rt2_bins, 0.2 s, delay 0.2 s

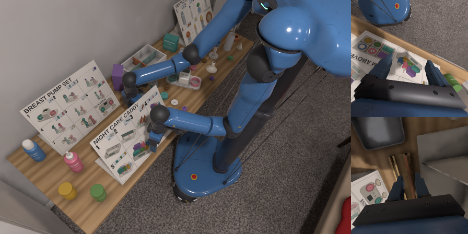R 542 33 94, 0 0 -100, -86 50 0, 30. L 375 261 183, 0 0 -100, 25 97 0, 84. Base. Camera 340 743 1131, -3 -55 -83, -99 -10 10

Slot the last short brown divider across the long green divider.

0 129 129 120 128 128 128 174 128 128 128 128 128 128 27 128 128 128
